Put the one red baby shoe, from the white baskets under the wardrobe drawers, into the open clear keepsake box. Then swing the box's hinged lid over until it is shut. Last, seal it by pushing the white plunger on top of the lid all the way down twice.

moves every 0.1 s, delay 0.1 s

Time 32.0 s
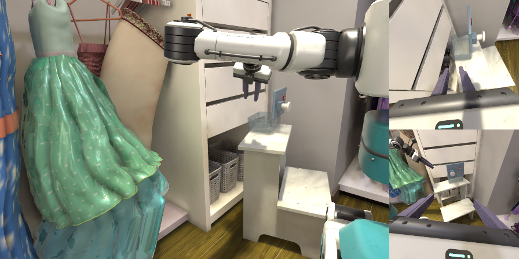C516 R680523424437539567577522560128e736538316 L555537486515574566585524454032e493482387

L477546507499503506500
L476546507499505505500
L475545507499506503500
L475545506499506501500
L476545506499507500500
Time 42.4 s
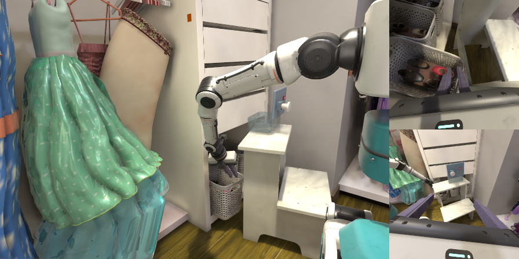C516 R680523424437539567577522560128e736538316 L542632504540582541589476462018e512517431

L497509504494483497500
L498511502493483497500
L499511501493483497500
L499511501493483497500
L497511501493483497500
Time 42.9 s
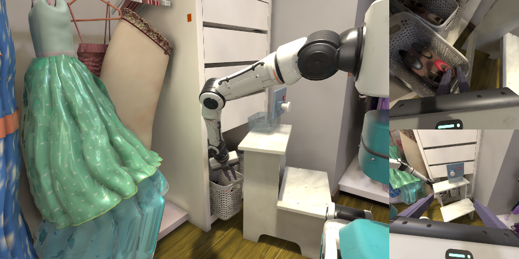C516 R680523424437539567577522560128e736538316 L540637506531585542594467496018e515519434

L496510502493483497500
L496510502492483497500
L496510502492483497500
L497509502492483497500
L496509502492483497500
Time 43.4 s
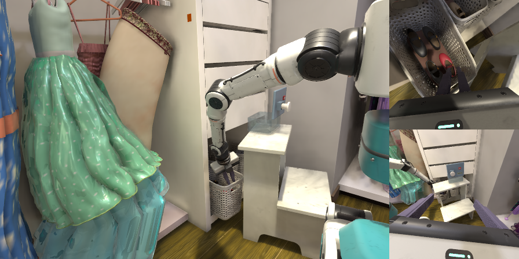C516 R680523424437539567577522560128e736538316 L538643507523589538588464532018e521520439

L496508502493485497500
L497506501495489498500
L499503501497493499500
hold
hold
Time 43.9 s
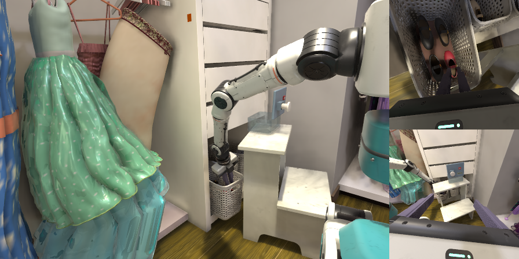C516 R680523424437539567577522560128e736538316 L537645508520592535579464550018e525521442

hold
L501506498499498500500
L502512495499496500500
L503518493498494500500
L502522494498493501500
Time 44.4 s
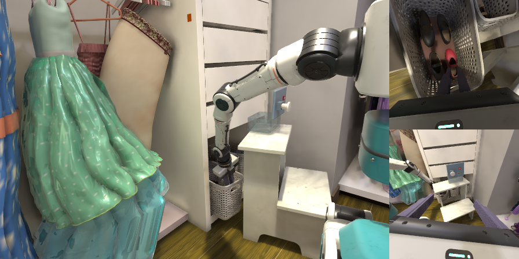C516 R680523423437539567577522560128e736538316 L538650506518592534576465555018e528525442

L502523496498495502500
L501520500498498502500
L500516501
L500511501
L500505501
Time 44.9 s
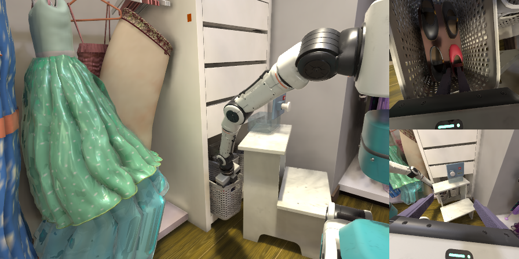C516 R680523423437539567577522560128e736538316 L538660505514594532574468560018e537535442

L501503501500500500482
hold
hold
hold
hold
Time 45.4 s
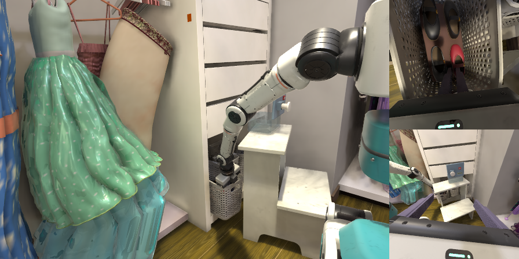C516 R680524423437539567577522560128e735538316 L538660505513594531574470561002e538535442

hold
hold
hold
hold
L500494502502501498500
L498486503504502498500
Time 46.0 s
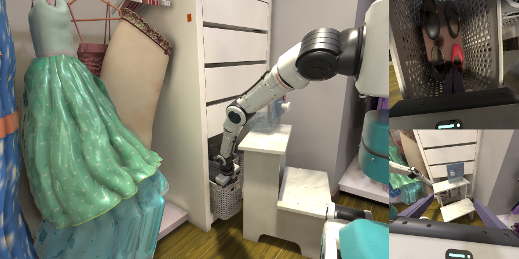C516 R680524424437539567577522560128e735538316 L538660505514594531574469560001e536534442

L492479505505506502500
L488475505506511506500
L487475503507513507500
L489476499508514507500
L492474494510513508500
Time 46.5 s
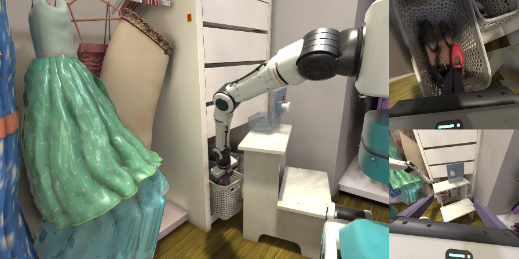C516 R680523424437539567577522560128e736538317 L532647506512591540587471541001e524521441

L493469490511512508500
L490461488510512506500
L488454490509512505500
L491449494508512503500
L496448497506512501500
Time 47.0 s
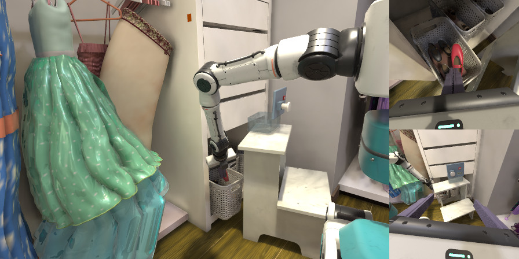C516 R680523424437539567577522560128e735538316 L527624501512583554596477514001e508501431

L500448497504512501500
L506447499503511501500
L511448500503511501500
L516449501503511501500
L520449503503511501500
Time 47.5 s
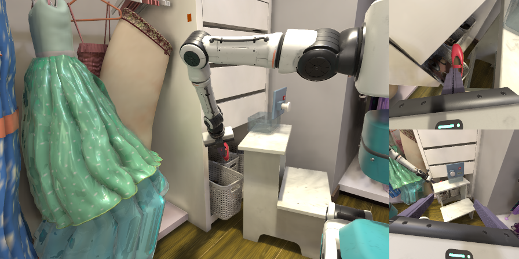C516 R680523424437539567577522560128e735538317 L530595500521580556598480492001e502480421

L521451503502511501500
L522451504502510501500
L523452506503510502500
L525454508502510502500
L528458511501511502500
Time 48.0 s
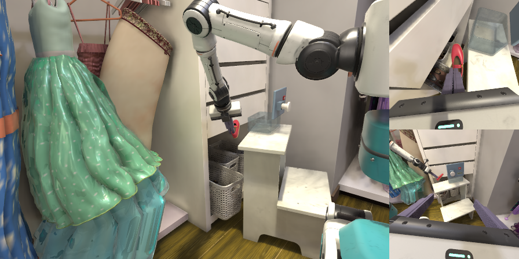C516 R680523424437539567577522560128e736538316 L543568503529579554595485472001e508460418

L533465515500511503500
L537473520499510504500
L541481524497510505500
L542485526497510506500
L543487526497509506500
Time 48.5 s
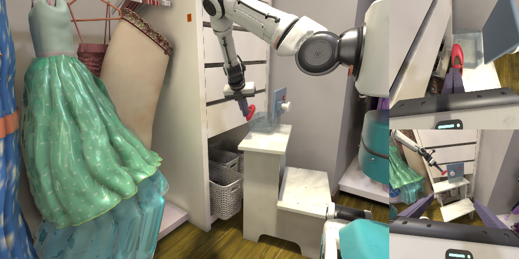C516 R680524424437539567577522559128e736538316 L563554515531584544588492453001e523450430

L542488525497508505500
L534491520497507504500
L524493515498505503500
L512496508500503501500
L503498503
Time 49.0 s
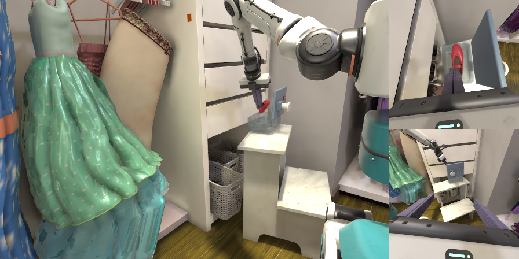C516 R680524424437539567577522560128e736538316 L579550525529589536583496444001e537450441

L500499501
hold
L500501500500500500500
L500508500499500501500
L501515501497500502500
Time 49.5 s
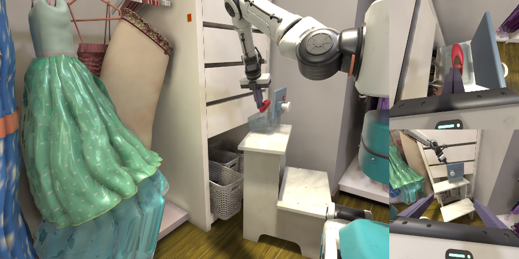C516 R680523423437539567577522560128e736538316 L579551525529589536583496444001e538451441

L501524502495500504500
L502532502493500505500
L502534502493500505500
L502531501494500505500
L502525501495501505500
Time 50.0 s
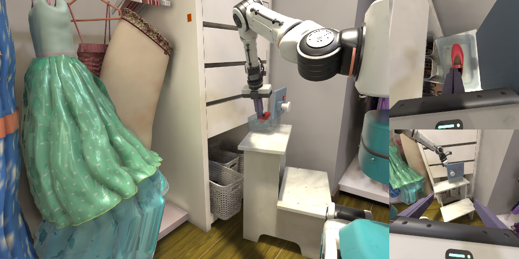C516 R680523424437539567577522560128e736538316 L580568526521595525583496444001e547459451

L501521501495501504500
L500515501496500503500
L500509501498500502514
L500504500
L500503500500500500500
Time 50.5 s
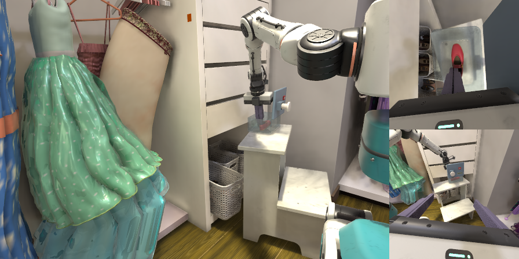C516 R680523423437539567577522560128e736538316 L580575526516597519583497444012e553465455

hold
hold
L500499500
hold
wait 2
L499492498
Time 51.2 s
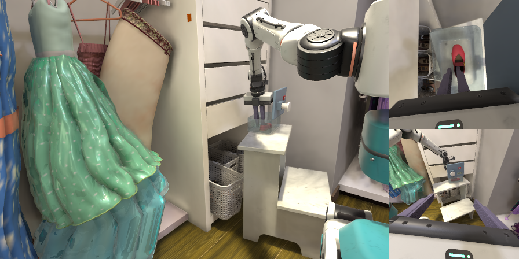C516 R680523424437539567577522560128e736538316 L580575526516597519583497444015e552465456

L498481497e491489493
L501469497502501499500
L504460498503503497500
L508453499505505496500
L512453500506505496485
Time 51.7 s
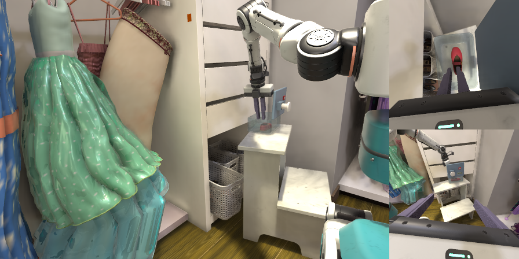C516 R680523424437539567577522560128e735538316 L581559525520596522581497441015e546455448

L514453500506505495500
L515453499506506495500
L516453496506506495500
L518454494506505496500
L521458490506504496500e488489483
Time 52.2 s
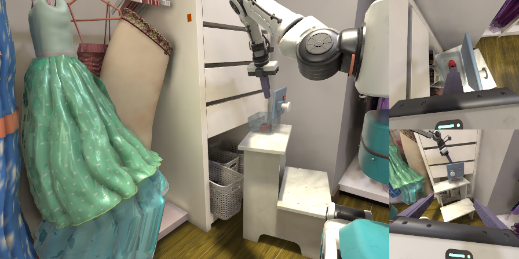C516 R680523424437539567577522560128e735538316 L590533524531590531574498433000e539445438

L526463486505504496500e489491485
L532479481504504497500e494495491
L536496479503503498500e498499497
L526515485502502498500e501503503
L513527493
